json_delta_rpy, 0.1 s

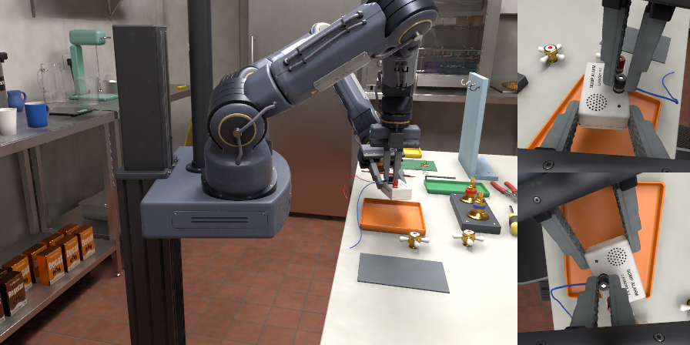R 426 3 122, 1 0 -100, 99 -16 1, 11. L 438 35 90, 9 -86 -50, -99 -10 -1, 49. Base. Camera 99 -1072 453, 0 96 -29, 100 0 0

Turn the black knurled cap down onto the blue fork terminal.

{"right": {"position": {"x": -0.5, "y": -0.7, "z": 0.1}, "rotation": {"roll": 0.2, "pitch": 0.0, "yaw": -11.9}, "grip": 0.07}, "left": {"grip": 0.35}}
